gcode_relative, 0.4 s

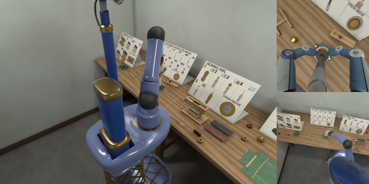R 462 360 938, 36 33 -87, 25 -93 -25, 34, tips 0 -27 133, 22 11 132, -21 10 131. Base. Camera -375 -538 1659, 45 66 -60, 81 -58 -3

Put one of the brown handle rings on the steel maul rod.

G91 G1 X-2.1 Y-2.2 Z5.3 A0.0 B0.0 C0.0 S41.0
M100 (index) 1.3 1.2 -0.1
M100 (middle) -1.4 1.8 0.5
